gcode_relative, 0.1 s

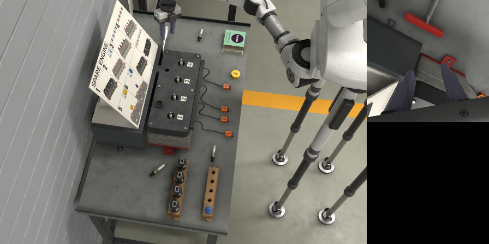R 806 -243 178, -1 26 -96, -75 -64 -17, 40. Base. Camera 530 1017 1681, 8 -48 -87, -99 -16 0

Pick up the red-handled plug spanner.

G91 G1 X4.9 Y-8.8 Z-3.3 A0.8 B2.1 C-6.2 S39.7
